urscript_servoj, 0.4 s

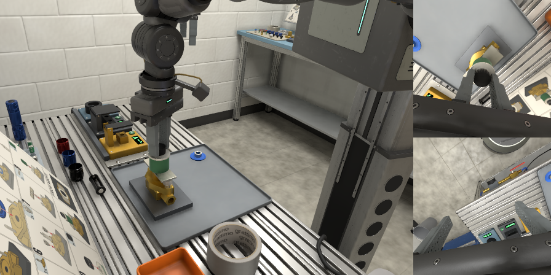R joints -38 139 36 130 -56 20 167, 412 -330 1129, 0 0 -100, 0 100 0, 110. L joints 99 8 -112 81 -70 12 119, 571 95 995, 0 0 -100, 69 72 0, 27. Torso joints 817. Base. Camera 656 652 1325, -28 -83 -48, -96 29 6
servoj([-0.6604, 2.4237, 0.6368, 2.2715, -0.9805, 0.3426, 2.9130]) # right
rq_move(0) # right
servoj([1.7242, 0.1427, -1.9630, 1.4056, -1.2279, 0.2115, 2.0730]) # left
rq_move(193) # left
set_torso([0.817])
set_base([0.000, 0.000, 0.0000])

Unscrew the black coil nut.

servoj([-0.6613, 2.4243, 0.6370, 2.2713, -0.9801, 0.3419, 2.9135]) # right
servoj([1.7302, 0.1423, -1.9768, 1.4105, -1.2145, 0.2178, 2.3565]) # left
rq_move(158) # left
set_base([0.000, 0.000, 0.0003])
